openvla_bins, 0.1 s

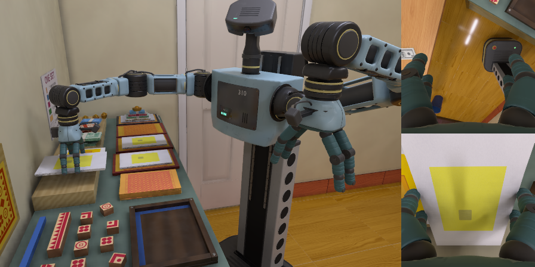R -419 94 943, -2 94 34, 26 33 -91, 112, tips 19 -74 126, 19 74 126, -19 74 126, -19 -74 126. L 204 63 531, -1 94 35, -63 -28 73, 112, tips 19 66 131, 19 -66 131, -19 -66 131, -19 66 131. Base. Camera 472, 1 -94 -34

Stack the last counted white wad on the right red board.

131 121 147 128 128 128 255 128 128 128 128 128 128 128 128 128 128 128 128 128 128 128 128 128 128 255 128 128 128 128 128 128 128 128 128 128 128 128 128 128 128
